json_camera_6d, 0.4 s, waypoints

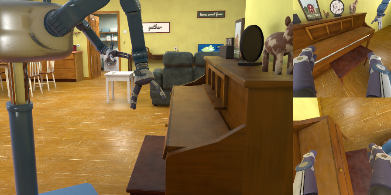R 7 17 1197, 16 93 -32, -91 27 31, 126, tips 0 -75 146, 12 74 147, -12 74 147. L -178 -284 1972, 73 40 -56, -68 27 -68, 126, tips 0 75 145, 12 -74 147, -12 -74 147. Camera 1181, -1 -98 -20
{"right": {"position": [0.007, 0.017, 1.197], "rotation": [-0.377, -0.243, -0.894, -0.912, 0.268, 0.312], "gripper": 0.126, "thumb": [0.000, -0.075, 0.146], "index": [0.012, 0.074, 0.147], "middle": [-0.012, 0.074, 0.147]}, "left": {"position": [-0.178, -0.284, 1.972], "rotation": [0.125, -0.873, -0.472, -0.676, 0.273, -0.684], "gripper": 0.126, "thumb": [0.000, 0.075, 0.145], "index": [0.012, -0.074, 0.147], "middle": [-0.012, -0.074, 0.147]}}

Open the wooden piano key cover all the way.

{"right": {"position": [0.004, 0.070, 1.199], "rotation": [-0.037, -0.498, -0.866, -0.929, 0.337, -0.154], "gripper": 0.126, "thumb": [0.000, -0.075, 0.146], "index": [0.012, 0.074, 0.147], "middle": [-0.012, 0.074, 0.147]}, "left": {"position": [-0.178, -0.284, 1.972], "rotation": [0.125, -0.873, -0.471, -0.677, 0.272, -0.684], "gripper": 0.126, "thumb": [0.000, 0.075, 0.145], "index": [0.012, -0.074, 0.147], "middle": [-0.012, -0.074, 0.147]}}
